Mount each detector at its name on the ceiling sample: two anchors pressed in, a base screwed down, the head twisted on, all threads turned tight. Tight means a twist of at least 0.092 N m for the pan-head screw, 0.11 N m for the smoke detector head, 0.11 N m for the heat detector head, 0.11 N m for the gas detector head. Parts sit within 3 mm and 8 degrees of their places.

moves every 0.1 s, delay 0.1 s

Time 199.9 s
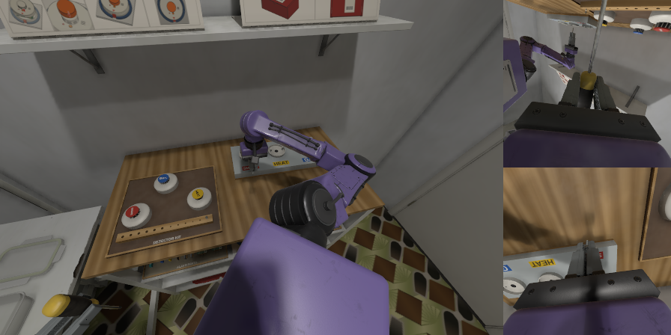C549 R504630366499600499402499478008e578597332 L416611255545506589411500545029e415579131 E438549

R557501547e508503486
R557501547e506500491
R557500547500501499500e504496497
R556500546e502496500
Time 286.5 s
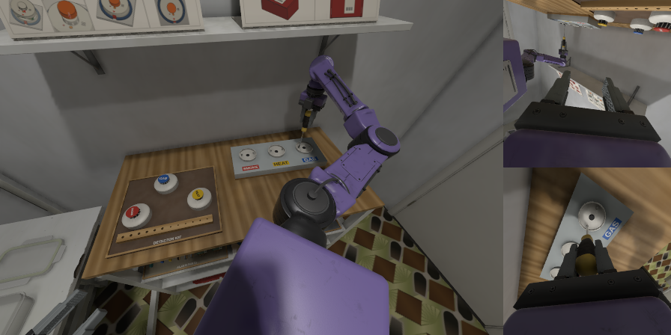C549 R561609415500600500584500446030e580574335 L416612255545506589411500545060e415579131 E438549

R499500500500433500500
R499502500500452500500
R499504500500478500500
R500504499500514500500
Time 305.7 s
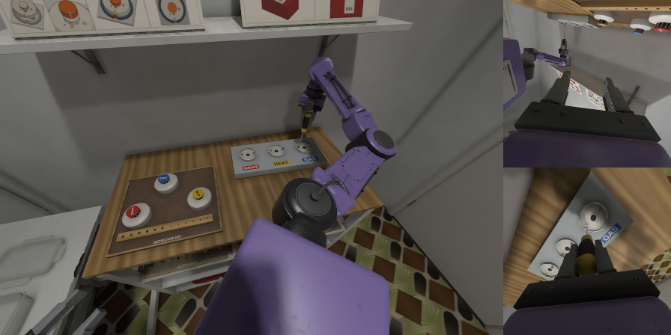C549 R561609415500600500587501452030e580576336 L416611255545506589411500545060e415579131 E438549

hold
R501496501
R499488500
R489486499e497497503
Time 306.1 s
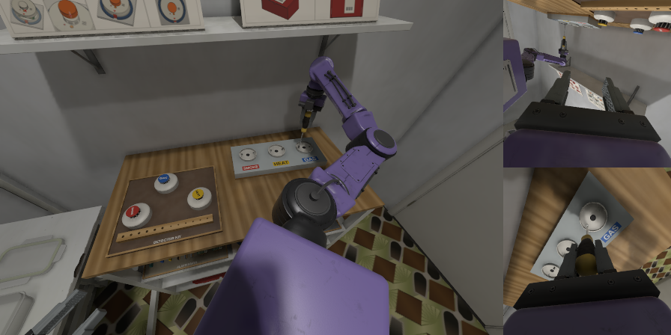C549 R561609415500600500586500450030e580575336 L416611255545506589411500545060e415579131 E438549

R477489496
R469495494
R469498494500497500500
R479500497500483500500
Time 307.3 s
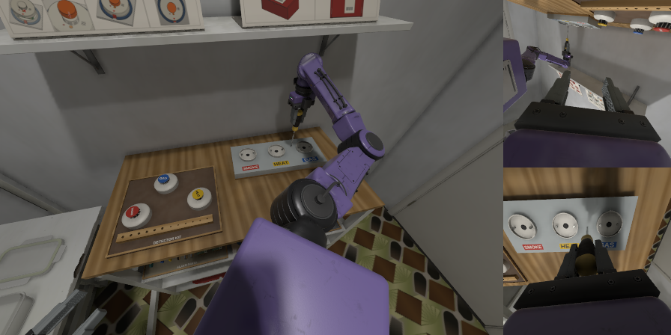C549 R550607413500600500593500537030e577579339 L416611255545506589411501545060e415579131 E438549

R500516499
R500511499
R500506500
R500504500
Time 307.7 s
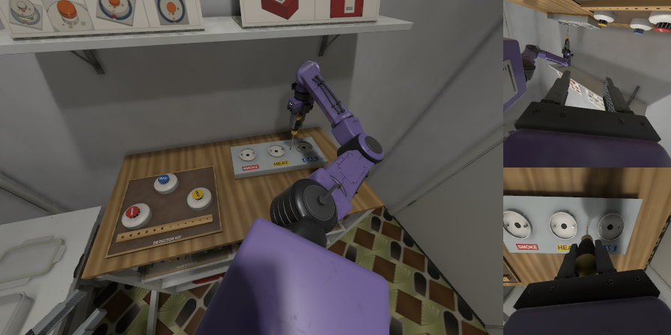C549 R549612413500600500592500539030e577582338 L416611255545506589411500545060e415579131 E438549

hold
hold
R501490501
R501479501500500501500
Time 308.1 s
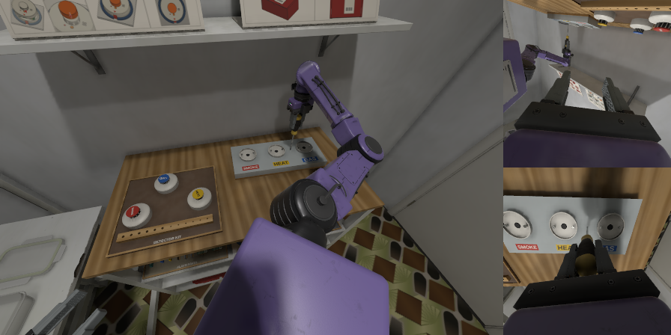C549 R550612413500600500592500539030e577582338 L416611255545506589411500545060e415579131 E438549

R500476501
hold
hold
hold
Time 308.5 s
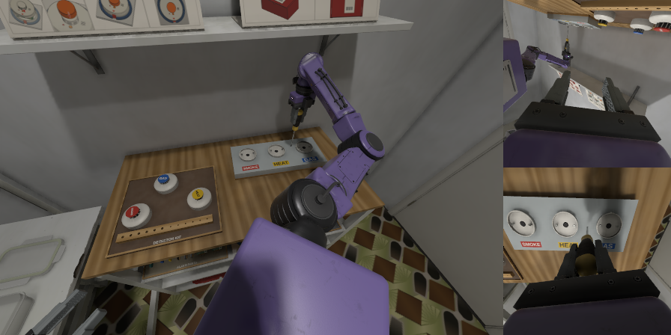C549 R550606413500600500592500539030e577580339 L416611255545506589411500545060e415579131 E438549

R500500500
hold
R511501501
R531502505
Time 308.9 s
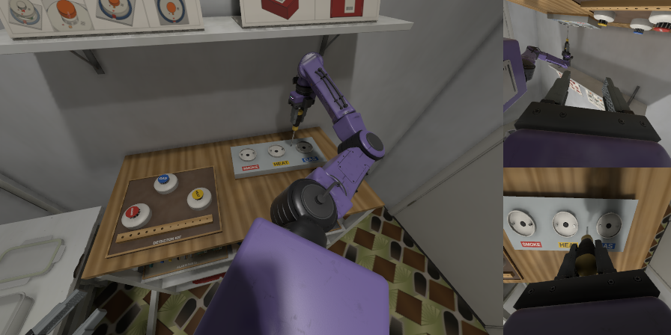C549 R549606413500600500592500539030e577580338 L416611255545506589411500545060e415579130 E438549

R540506506e504502496
R531510505
R515512502
R503511501
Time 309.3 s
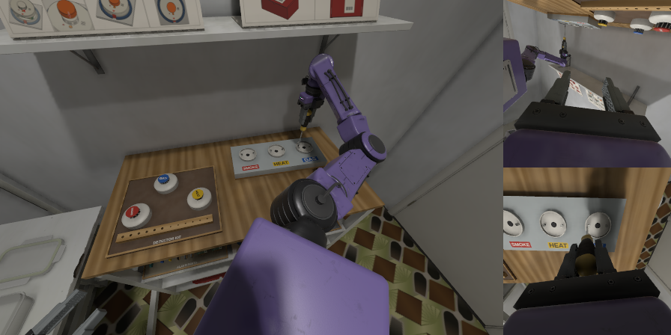C549 R560608415499600500592501539030e577580337 L416611255545506589411500545060e414579131 E438549

R500507500500510499500
R500504500500529499500
R501503499500546500500
R502503500499557501500
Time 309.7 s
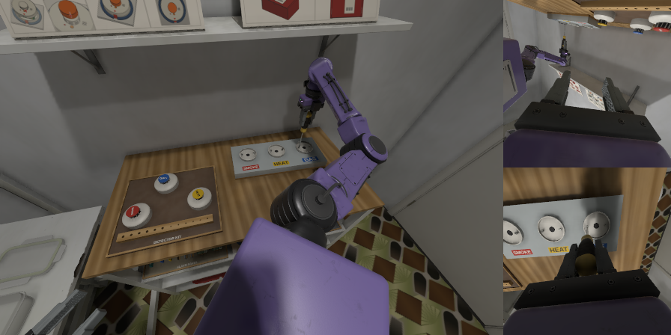C549 R561610415500600501597499523030e579581337 L416611255545506589411500545060e415579131 E438549

R502504500499560501500
R501504500499561501500
R501503499499561500500
R501503499499561500500
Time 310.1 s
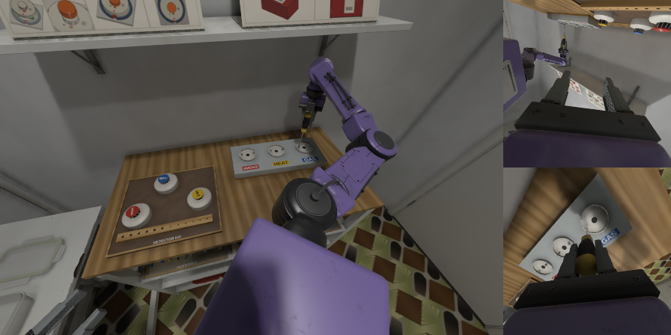C549 R561610415500600501590501457030e580576336 L416611255545506589411500545060e415579131 E438549

R501503499498561500500e501487499
R501503499498561501500
R501503499499551500500
R500503499499532500500
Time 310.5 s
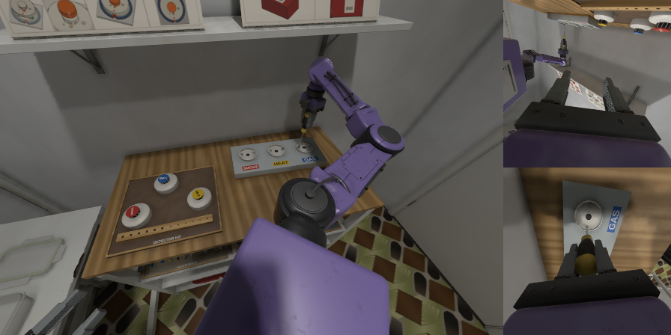C549 R561610415500600501541501409030e581571334 L416611255545506589411500545060e415579131 E438549

hold
hold
hold
R500503500499501500500
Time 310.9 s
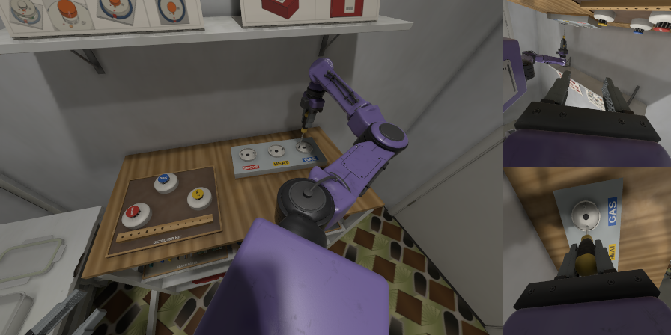C549 R561610415500600501523501403030e582569334 L416611255545506589411500545060e415579131 E438549

hold
hold
R500503499499521500500
R500503499499541500500
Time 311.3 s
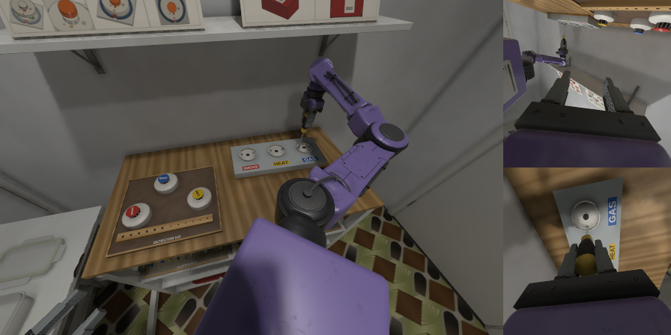C549 R561610415500600501522501402030e582569334 L416611255545506589411500545060e415579131 E438549

R500503498499559500500
R499503498499564500500
R499503499498565501500
R499503499498565501500e498484499
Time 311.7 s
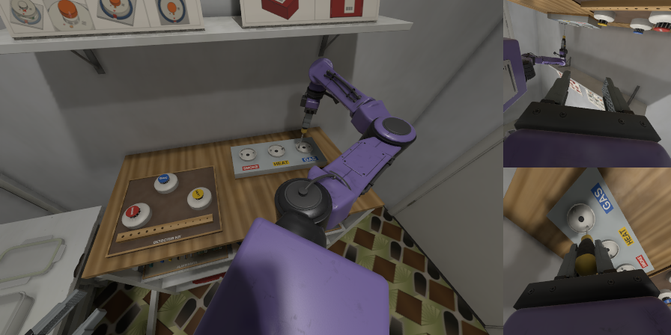C549 R561610414500600502460501408030e582565333 L416611255545506589411500545060e415579131 E438549

R499503499498565501500
R498503499499565500500
R498503499499565500500
R497503499499566500500
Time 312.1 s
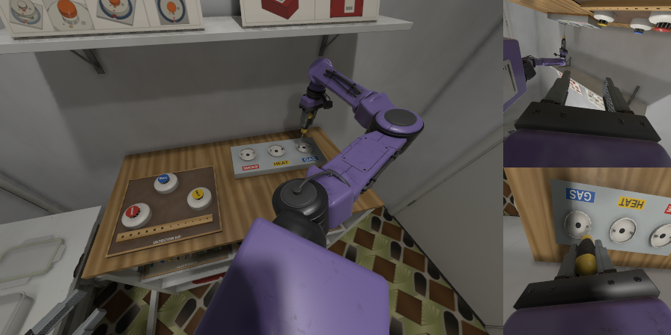C549 R561610414500600501408500460030e582559332 L416611255545506589411500545060e415579131 E438549

R498503500499566501500
R498503501498566501500e492482502
R498503501498565501500
R498503501499565501500
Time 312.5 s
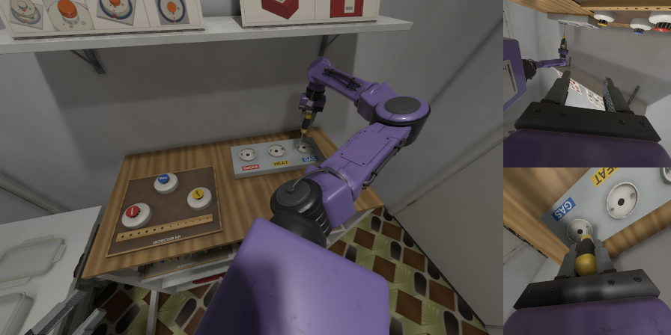C549 R561610414500600501406499533030e580552332 L416611255545506589411500545060e415579131 E438549

R498503501499565500500
R498503501499566500500
R498503502499566500500e488483504
R499503502499562500500
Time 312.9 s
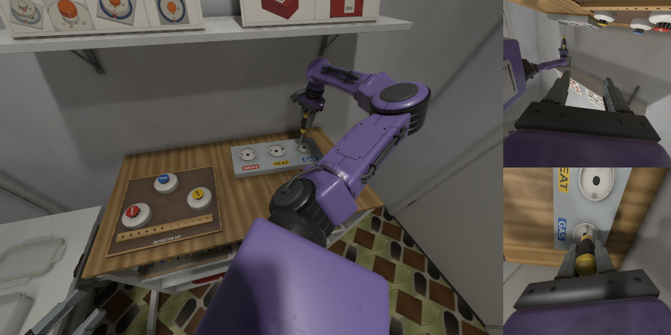C549 R560610414500600501454499589030e576545332 L416611255545506589411500545060e415579131 E438549

R499503501499544500500
R499503500499524500500
R499503500500509500500
hold
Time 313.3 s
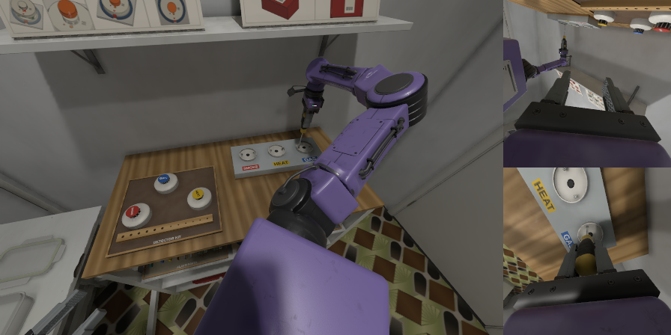C549 R560611415500600501500499600030e573541333 L416611255545506589411500545060e415579131 E438549

hold
hold
R500500500499494501500
R500498500499487501500
R500497499499470500500
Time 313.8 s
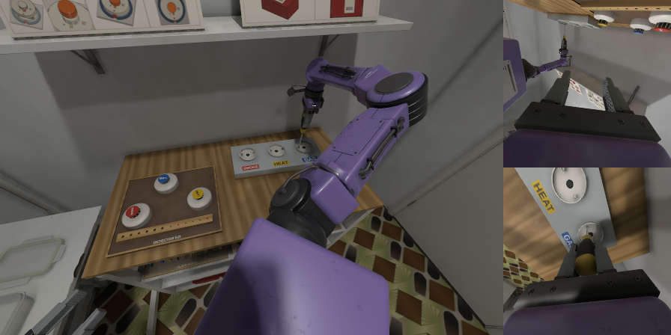C549 R560611414500600501500499600030e573541333 L416611255545506589411500545060e415579131 E438549

R499497498500456500500
R500498497500445500500
R500499498500441500500
R501500499500440500500
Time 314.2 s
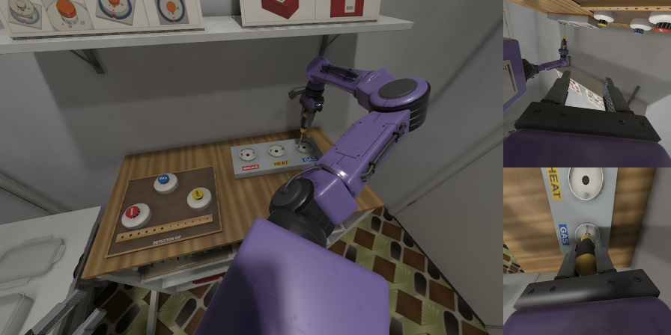C549 R560610414500600500458500591030e576544332 L416611255545506589411500545060e415579131 E438549

R501500500500440500500e510521499
R501500499500440500500
R501500498500440500500
R501500499500440500500
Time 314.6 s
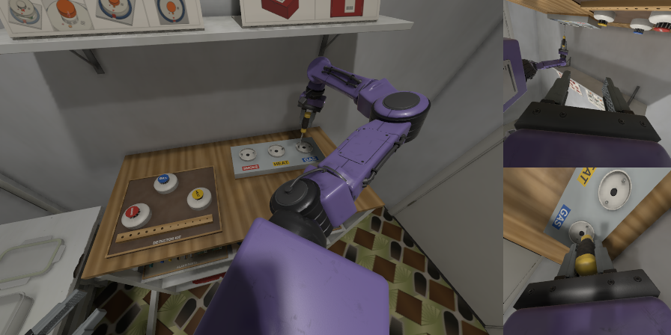C549 R560610414500600500410500543030e579550331 L416611255545506589411501545060e415579130 E438549

R501500499500443500500
R501502500499460500500
R500504500499482500500
R499504499499515500500e500500499
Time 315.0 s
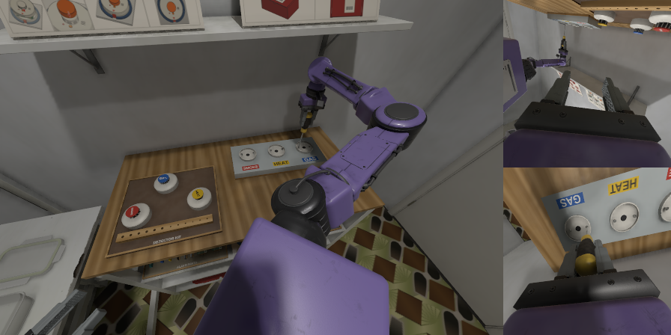C549 R561610414500600500402500480030e581556332 L416611255545506589411500545060e415579131 E438549

R498503499499542500500
R498504499499561500500
R498503500499564501500
R499503500499548500500
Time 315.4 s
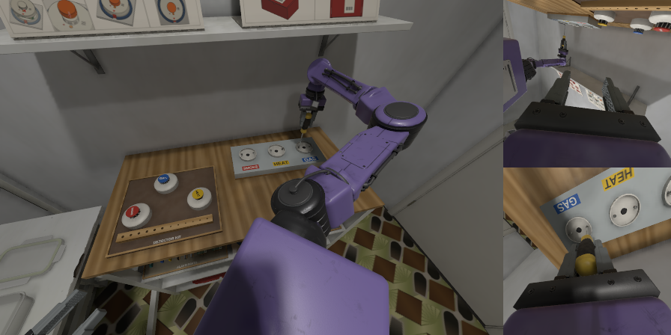C549 R561611414500600501401500511030e580554332 L416611255545506589411500545060e415579131 E438549

hold
hold
hold
hold
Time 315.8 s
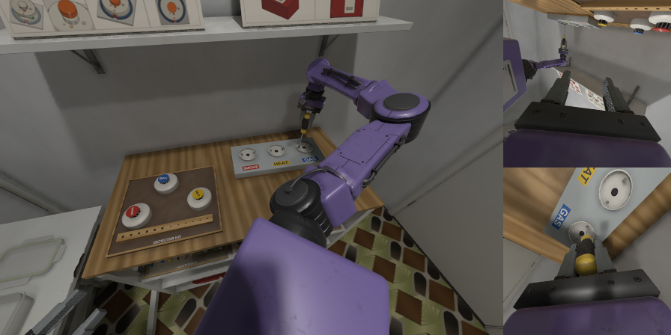C549 R560611414500600501414500550030e579550332 L416611255545506589411501545060e415579131 E438549

R499503500499522500500
R499503501499539500500
R499503501499539500500
hold
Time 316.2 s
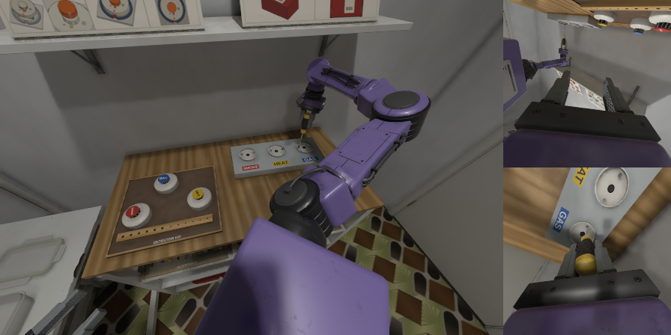C549 R560611414500600501424500565030e578548332 L416611255545506589411500545060e415579131 E438549

hold
hold
hold
R500503500499522501500e498497501
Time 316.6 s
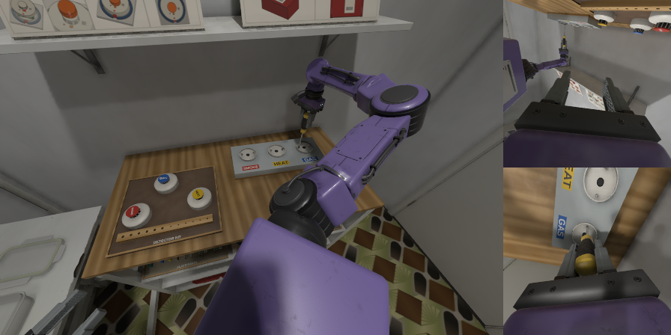C549 R560611414500600501438500579030e577546332 L416611255545506589411500545060e415579131 E438549

R500503501499544501500
R500503501499562501500
R499503501499564500500
R499503501499547500500
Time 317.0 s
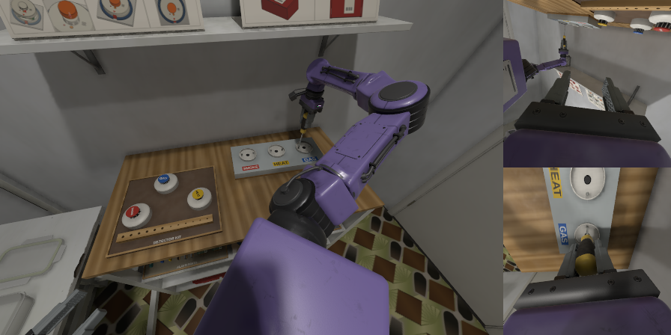C549 R560611414500600501471499596030e575544332 L416611255545506589411500545060e415579131 E438549

R499503501499526500500
R500503500499510500500
R500503500
hold
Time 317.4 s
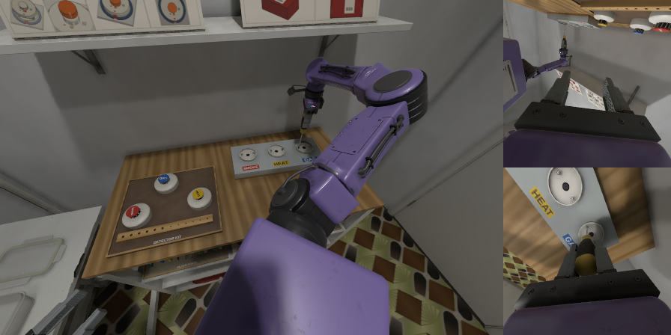C549 R560611415500600501511499599030e572540333 L416611255545506589411501545060e415579131 E438549

hold
R500500500499495500500
R500498500499487500500
R500497499499471500500e508511499
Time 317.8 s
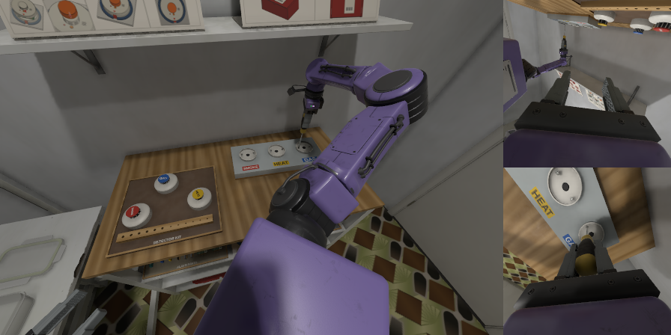C549 R560611414500600501510499600030e572539333 L416611255545506589411500545060e415579131 E438549

R500497499499456500500
R500498498500445500500
R500499498500441500500
R501499498500440500500
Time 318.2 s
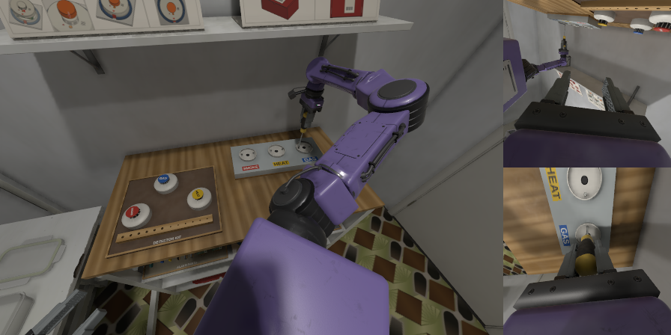C549 R560610414500600500461500592030e575544332 L416611255545506589411500545060e415579131 E438549

R501500499500440500500
R501500499500440500500e510522499
R501500499500440500500
R501499499500440500500
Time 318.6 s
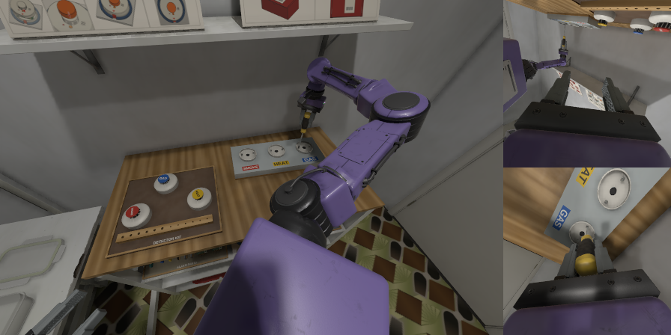C549 R560610414500600500411500545030e579550332 L416611255545506589411501545060e415579131 E438549

R501500499500443500500
R501502499500459500500
R500504500500480500500
R500504500500507500500
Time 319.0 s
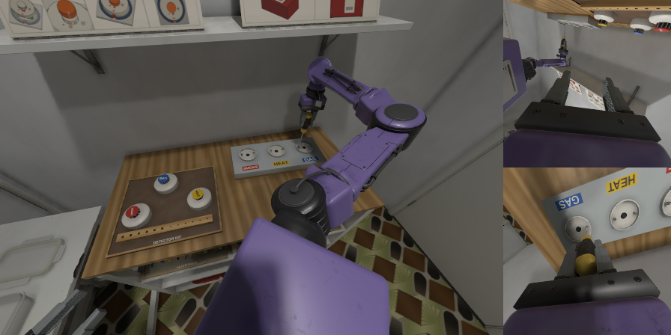C549 R561610413500600500401500488030e581556332 L416611255545506589411500545060e415579131 E438549

R499503499499527500500
R498503500499540500500
R498503500499542500500
R499503500499531500500
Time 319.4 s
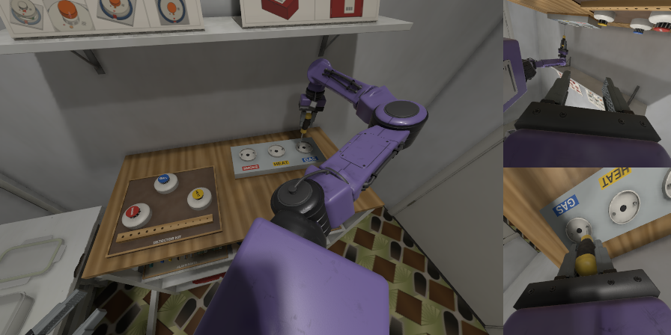C549 R561611414500600501401500515030e580554332 L416611255545506589411500545060e415579131 E438549

R499503500499518501500
R500503500
hold
hold
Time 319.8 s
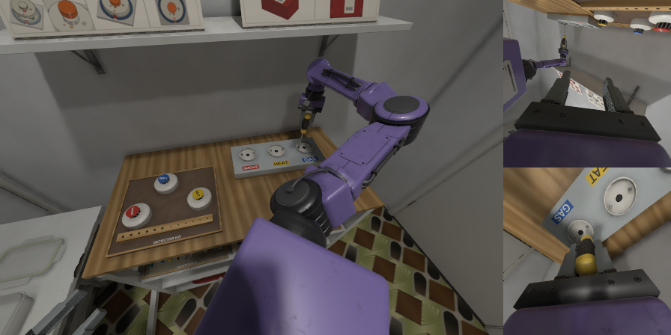C549 R560611414500600501406500535030e579551332 L416611255545506589411500545060e415579131 E438549

hold
R499503500499515500500e499500501
R499503500499526500500
R499503500499526500500
R500503500499517501500
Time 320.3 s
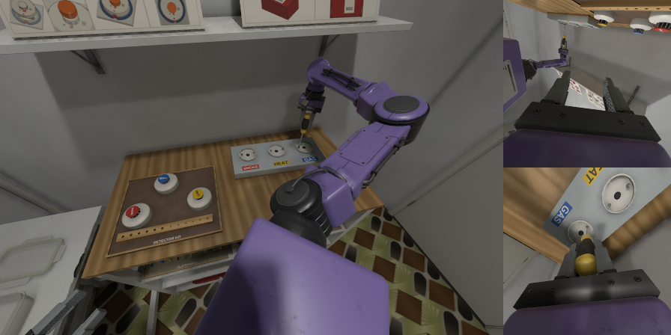C549 R560611414500600501411500545030e579551332 L416611255545506589411500545060e415579131 E438549

hold
hold
hold
hold
